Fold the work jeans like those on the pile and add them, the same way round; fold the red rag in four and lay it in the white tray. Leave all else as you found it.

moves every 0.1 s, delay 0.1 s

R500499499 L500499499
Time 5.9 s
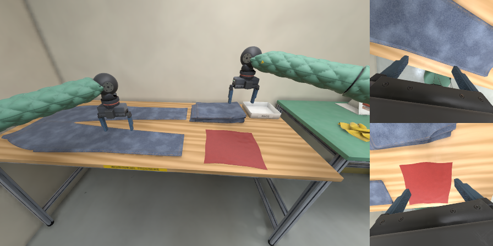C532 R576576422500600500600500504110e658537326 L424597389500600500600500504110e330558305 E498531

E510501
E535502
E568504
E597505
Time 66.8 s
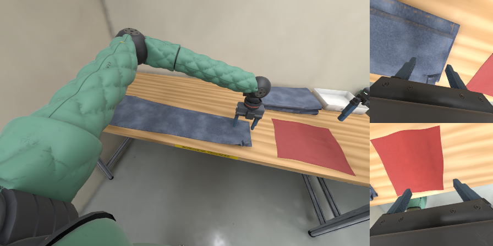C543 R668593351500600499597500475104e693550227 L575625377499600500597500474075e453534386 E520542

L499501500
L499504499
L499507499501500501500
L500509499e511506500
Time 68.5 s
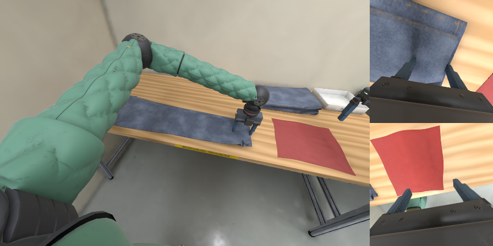C543 R668593351500600499597500475104e693550228 L575634377497600501597503474075e457538387 E520542

L495502500500500500504
L495502500500500500504
L495502500500500501504
L495502500500500501504
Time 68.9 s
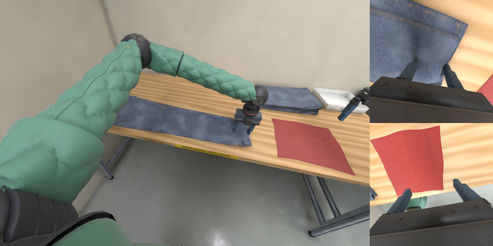C543 R668593351500600499597500475104e693550228 L574634377497600501597503474063e456539387 E520542

L495502501500500501504
L495502501500500500504
L494502501500500500504
L494502500500500500504
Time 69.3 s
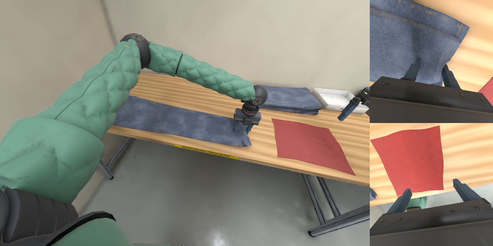C543 R668593351500600499597500475104e693550228 L573634378497600501597503474052e455539387 E520542

L495502500500500501504
L495502500500500500504
L495502500500500500504
L495502500500500500504
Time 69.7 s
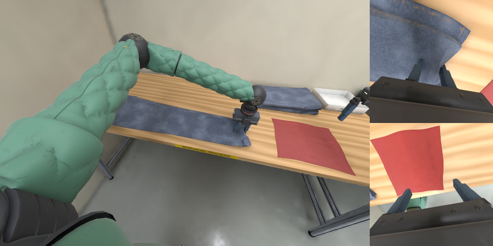C543 R668593351500600499597500475104e693550228 L572634378496600501597504474040e454539387 E520542

L495502500500500500504
L496502500500500500504
L495502500500500500504e504502500
L495502500500500500504e504502500
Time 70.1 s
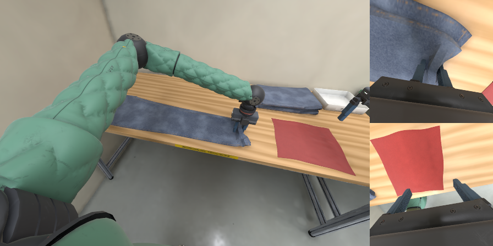C543 R668593351500600499597500475104e693550228 L571634378496600501597504474029e453539387 E520542

L495502500500500500504
L496502500500500500504
L495502501500500500504
L495502501500500500504
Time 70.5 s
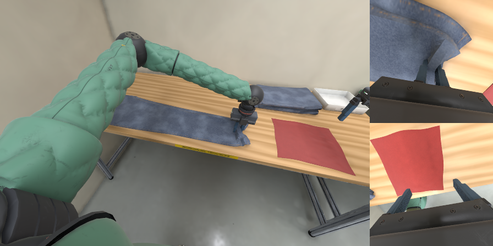C543 R668593351500600499597500475104e693550228 L570634379496600501597504474019e452537387 E520542

L495502500500500500504
L495502500500500500504
hold
L496502500500500500504
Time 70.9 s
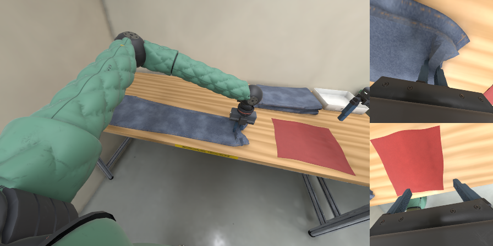C543 R668593351500600499597500475104e693550228 L569634379496600501597504474014e451537387 E520542

hold
L497502500500500500504
L498502499
L498502499500499500504
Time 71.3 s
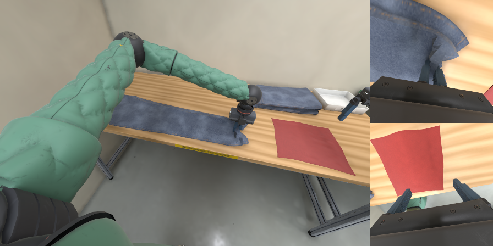C543 R668593351500600499597500475104e693550228 L568634379497600501597503474010e450537387 E520542

hold
hold
hold
L497495500
L495487500
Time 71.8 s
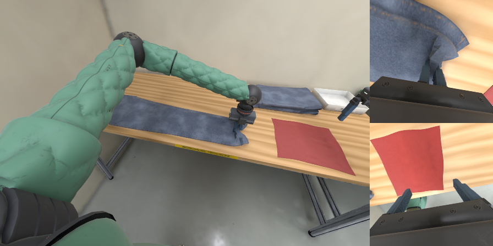C543 R668593351500600499597500475104e693550228 L568634379497600501597503475010e450537387 E520542

L492475500499500499504
R498497499 L489465501499501498500e486489499
L485459503499501498500e480485498
L481457504499500498500e478484497
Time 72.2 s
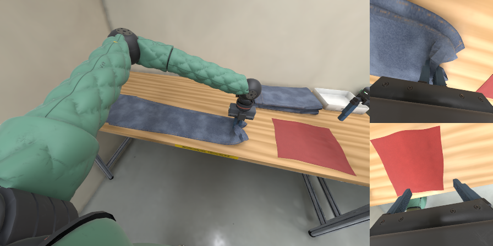C543 R668593351500600499597500475104e692550227 L565626379498600500597502474009e445534386 E520542

L476458505499500498500e472486496
L472460507499500498500e469487495
L467463508499500498500e465490494
L464465509499500497500e462493493
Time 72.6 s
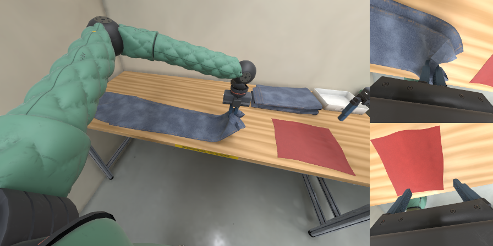C543 R668593351500600499597500475104e693550227 L557609382501600499597499474009e432526384 E520542

L461469510499499497500e458495492
L461474510499499497500
L461478509499500496504
L459480510498500494500
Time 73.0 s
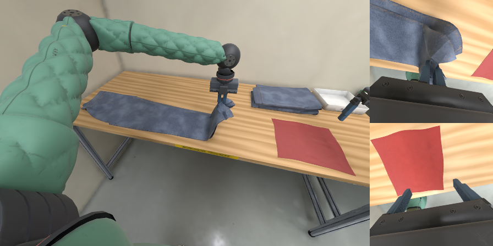C543 R668593351500600499597500475104e693550227 L542597386506600498597494475008e414522380 E520542

L461485509498500494500e457509488
L464489509498500495500e463508488
L472492507499500496500e472506490
L479495505499500497500e482508494
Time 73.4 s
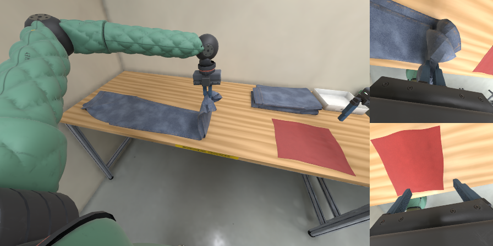C543 R668593351500600499597500475104e693550227 L527591390514599496596486475008e394525374 E520542

L489496502
hold
hold
hold
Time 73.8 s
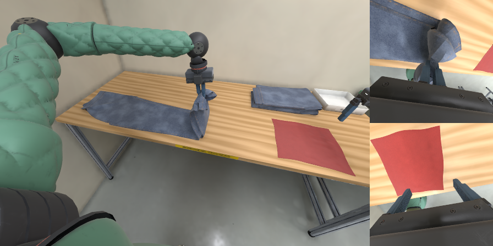C543 R669593351500600499597500475104e693550227 L522590391516599495595483475008e388526372 E520542

hold
hold
hold
hold
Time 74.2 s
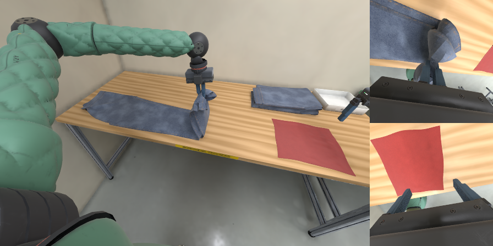C543 R669593351500600499597500475104e693550227 L522590391516599495595483475008e388526372 E520542

hold
hold
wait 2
L493498501500500497500
L485498503499500494500
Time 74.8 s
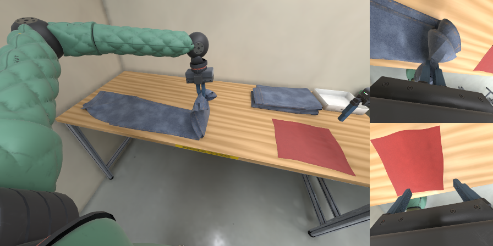C543 R669593351500600499597500475104e693550227 L522590391516599495595483475008e388526372 E520542

L475499505498500491500
L468499506497500488500
L462499508496500485500
L457500510496499483500e451527470
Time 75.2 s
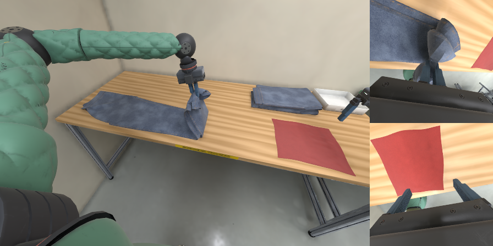C543 R668593351500600499597500475104e693550227 L513590393527596493593472475008e375532366 E520542

L455501510495499482500e451526466
L455502510495500481500
L455506511496500482500
L456513511496500483500
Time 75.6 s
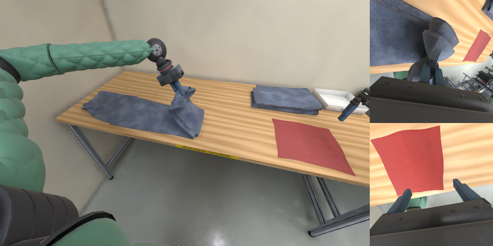C543 R669593351500600499597500475104e694550227 L496591398550586487583448478008e354543351 E520542

L457519510496500483500
L458525510495500483500
L460528510496500485500
L461531509496500486500e485513481
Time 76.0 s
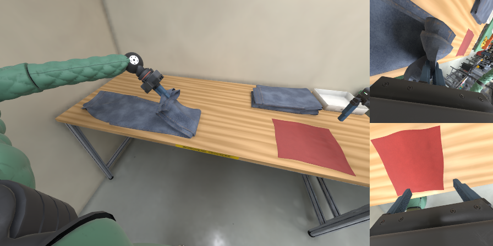C543 R669593351500600499597500475104e694550228 L479598402569570482568429482008e339554336 E520542

L463532508497500489500e490508486
L465533508498500492500
L472532506499500495500
L476530505499500496500
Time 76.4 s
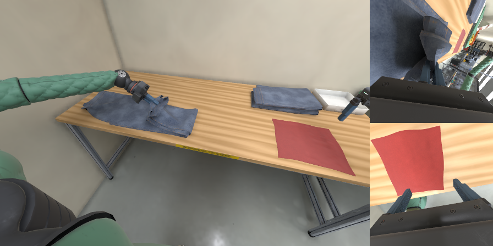C543 R669593351500600499597500475104e694550228 L464612407579557479555418485008e333558328 E520542

L483523503500500497500
L489515502500500498500
L495507501
hold
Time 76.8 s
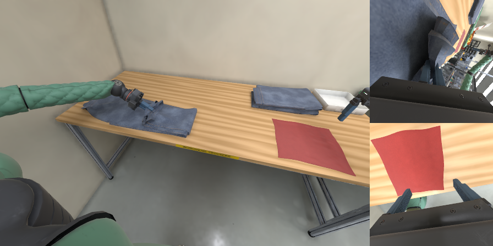C543 R669593351500600499597500475104e694550228 L456623409582553479551415486008e332560326 E520542

hold
hold
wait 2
L501498498
hold
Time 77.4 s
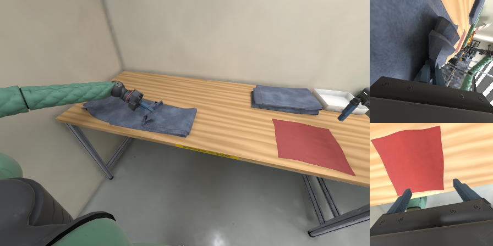C543 R669593351500600499597500475104e694550228 L456623409582553479551415486008e332560326 E520542

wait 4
L499499499
L497500500500500501500
L495501500500500502500
L494501500501500503500
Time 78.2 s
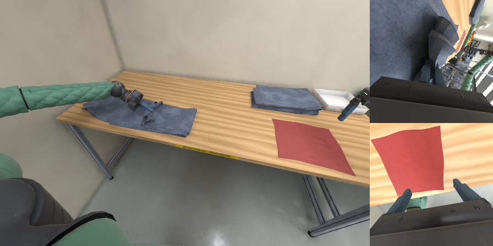C543 R669593351500600499597500475104e694550228 L455624409582554479552416486008e332560326 E520542

L495501500
L496501500500500502513
L497500500500500503500
L497498500501500503527
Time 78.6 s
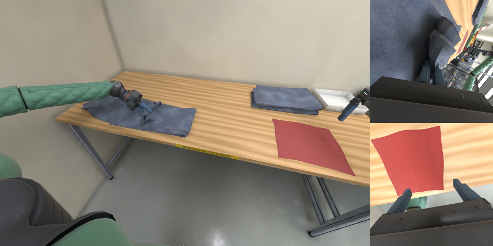C543 R669593351500600499597500475104e694550228 L453625409580556479555417486008e332560326 E520542

L498497499501500503500
L498497499501500503510
L498497500501500503500
L497497500501500503500
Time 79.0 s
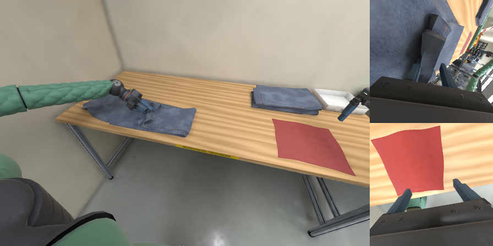C543 R669593351500600499597500475104e694550228 L452625409577560480558420485045e332560325 E520542

L498497499501500503500
L498497499501500503500
L494498501501500504500
L488499502501500505500
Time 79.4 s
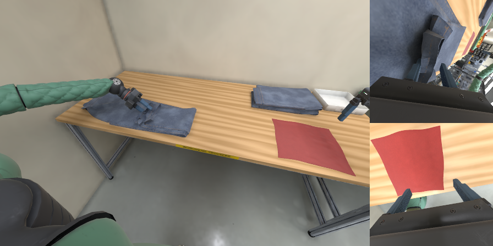C543 R669593351500600499597500475104e694550228 L451624410574564481562423484045e331559325 E520542

L480499504502500508500
L474499506503500510500
L470499507503500512500
L470498507503500513500
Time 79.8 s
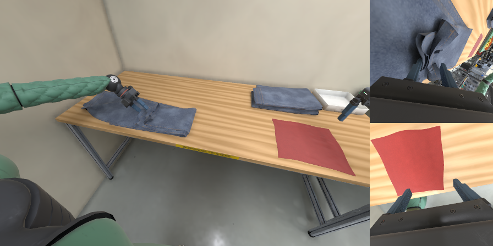C543 R669593351500600499597500475104e694550228 L444624412568571482569430482045e330559323 E520542

L471497507503500513500
L473496506503500513500
L473493506504500513500
L474489506504500513500
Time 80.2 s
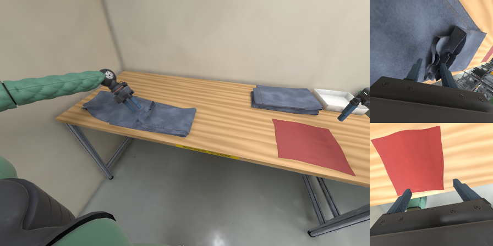C543 R669593351500600499597500475104e694550228 L432624415554583486580444480045e329557321 E520542

L475485505503500512500
L479484504503500511500
L484486503502500510500
L489489502502501507500
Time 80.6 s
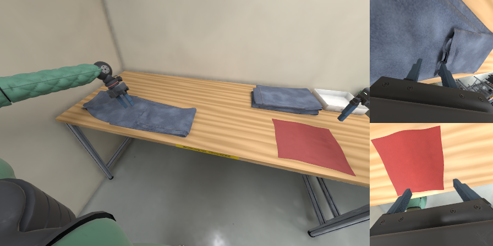C543 R669593351500600499597500475104e694550228 L421620417540591490588459477045e328556319 E520542

L495493501
L499497499500500501500
hold
hold
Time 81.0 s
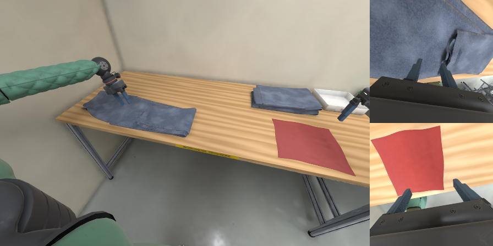C543 R669593351500600499597500475104e694550228 L418617418534594491591465476045e328556319 E520542

L492497504501500502505
L483495510501500503511e503497507
L470493517502500505500e504496507
Re498499506 L461493523502500506505e505496508
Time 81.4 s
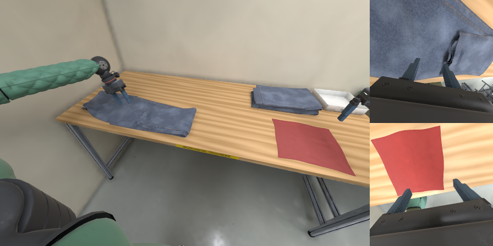C543 R669593351500600499597500475104e694550228 L415617420532594492591467476056e328556319 E520542

L453494527502500508500
L450494529502500509506
L449495529503500509500
L448497528503500509505
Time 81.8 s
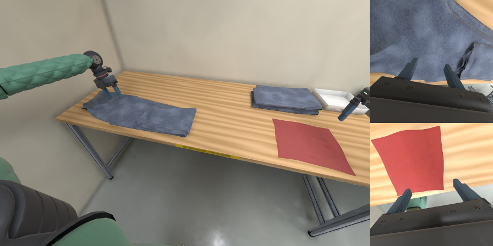C543 R669592351500600499597499475104e694549228 L397615431522597494594477476067e329554321 E520542

L449497527503500509500
L449498527502500509503
L450504527502500508500e512498517
Re499504507 L451511526502500507500e511498518
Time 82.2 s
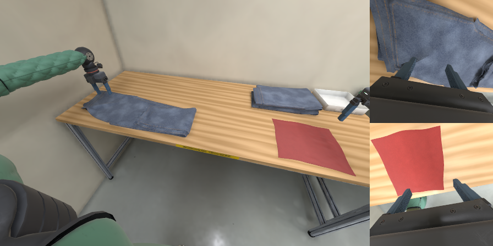C543 R669593351500600499597499475104e694549228 L376614443511599497596489475075e331554324 E520542

L452516523502500507500
L457518520502500506500
L467515516502500505500
L477511510502500503500
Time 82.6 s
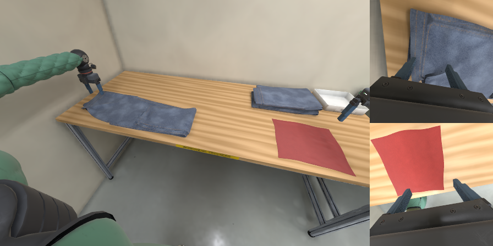C543 R669593351500600499597499475104e694550227 L357621453503600499597497475075e334555329 E520542

L489504505
hold
hold
hold
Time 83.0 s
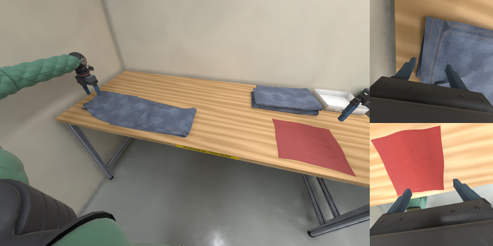C543 R669593351500600499597499475104e695550227 L351624456500600500597500475075e335555330 E520542

L501501499
L502504498
L503508497
L503510496500500499500
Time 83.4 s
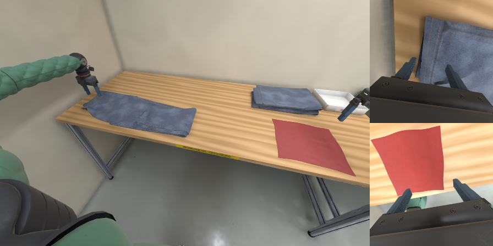C543 R669593351500600499597500475104e694550227 L351625456500600500597500475075e335556330 E520542

L503511496
L503511496499500499500
L504511497
L504511497500500499500
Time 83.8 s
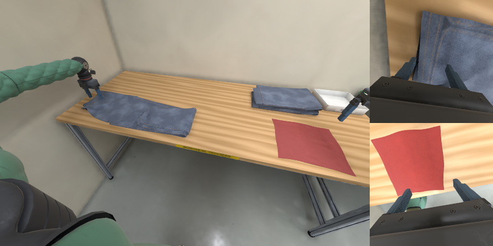C543 R669593351500600499597500475104e694550227 L352631455501600500597499475075e335557330 E520542

L503509497
L502506497500500499500
hold
L501502498
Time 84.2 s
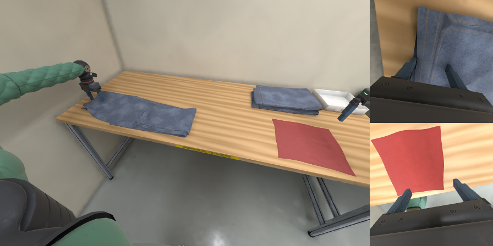C543 R669593351500600499597500475104e694550227 L353635454502600500597498475075e335558330 E520542

hold
hold
L502502498500500500494
L503502498
L504502497
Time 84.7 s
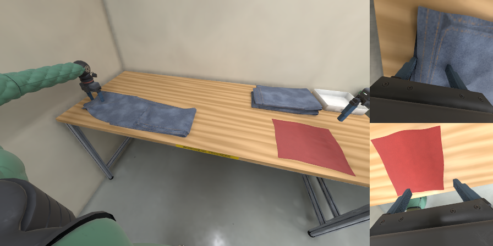C543 R669593351500600499597500475104e694550228 L353635455503600500597497475075e335558331 E520542

L504502497499500500494
L504502497
L503502498500500500494
L504502498
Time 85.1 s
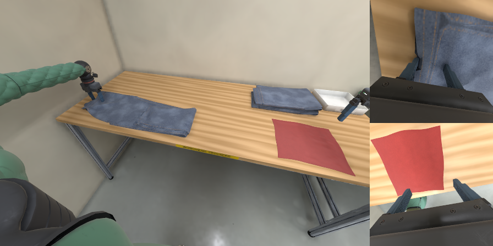C543 R669593351500600499597500475104e694550228 L354635454503600499597497475063e335558331 E520542

L503502498500500500494
L504502498
L504502498500500500494
L504502497
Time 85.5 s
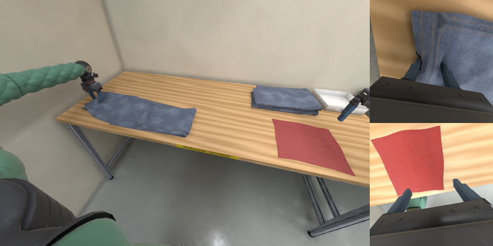C543 R669593351500600499597500475104e694550228 L355635454503600499597497475052e335558331 E520542

L503502497500500501494e504498507
L504502497
L504502498500500500494
L504502498
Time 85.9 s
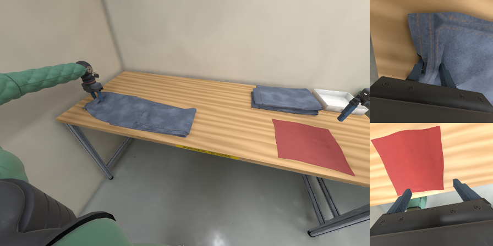C543 R669593351500600499597500475104e694550228 L357635453502600499597497475035e335557330 E520542

L503502498500500500494
L504502498
L503502498500500501494
L504502498
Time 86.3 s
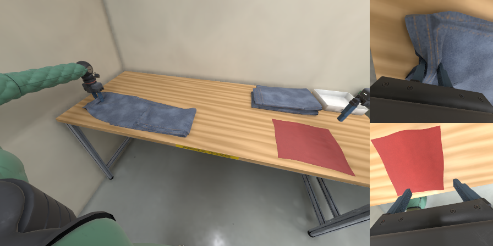C543 R669593351500600499597500475104e694550228 L358635453503600499597497475029e335557330 E520542

L503502498500500500494
L504503498
L504503498500500500494
L504503497
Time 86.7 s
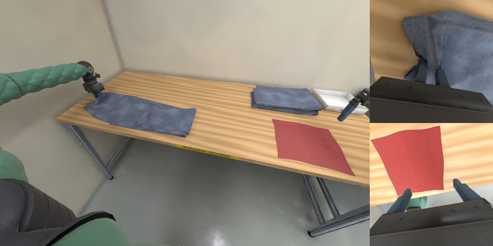C543 R669593351500600499597500475104e694550228 L359635453503600499597497475016e335557330 E520542

L504503498500500500494
L503503498
hold
hold
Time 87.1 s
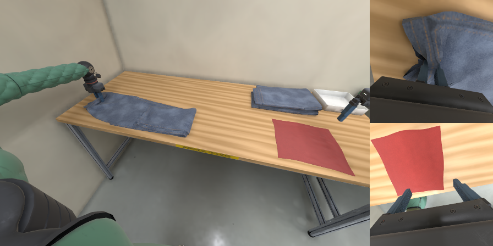C543 R669593351500600499597500475104e694550228 L360635453503600500597497475015e335557330 E520542

L503498498500500500495
L504492498500500501504
L506483497
L507475497500501501504
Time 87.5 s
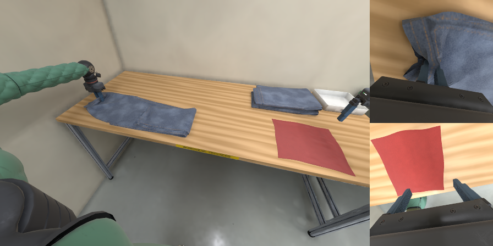C543 R669593351500600499597499475104e694550228 L361633452502600500597498475014e335557329 E520542

L510468496
L512464495500500501500
L516460495500500502500
L521458493500500502500
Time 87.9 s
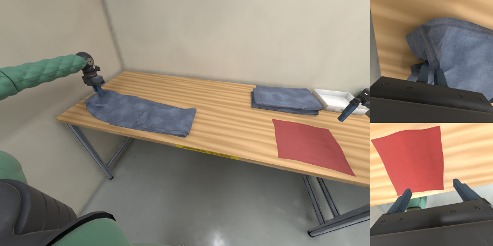C543 R669593351500600499597500475104e694550227 L365621451501600500597499474014e334555328 E520542

L527456492500500502500e506491507
L533455490500500502500e506489508
L540455489500500502500
L542458488500500502500
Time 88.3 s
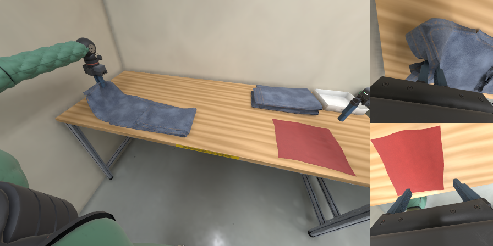C543 R669593351500600499597500475104e694550227 L377603448498600500597502474013e334552328 E520542

L544463488500500502500
L546466488501500502500
L547471487501500504500
L546475487501500506500e516489520
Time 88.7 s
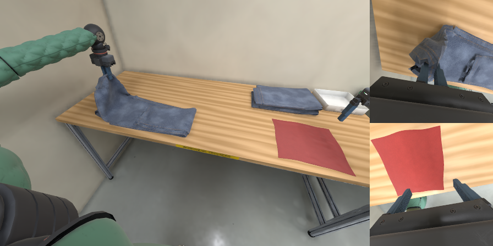C543 R669593351500600499597500475104e694550227 L397588443493600502597507475013e337548333 E520542

L550476486502500508500e519487523
L551476485502500508500e522487526
L552480485502501507500e524489527
L553483485502500507500e527488529
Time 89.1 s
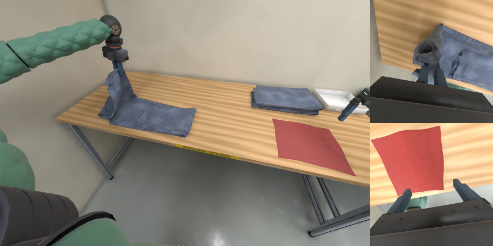C543 R669593351500600499597500475104e694550227 L415581438484599504595517475013e341545338 E520542

L552489485502500508500e529491530
L552492486502500509500e533489532
L550499485502500511500e536490533
L550503486503500513500e539487533
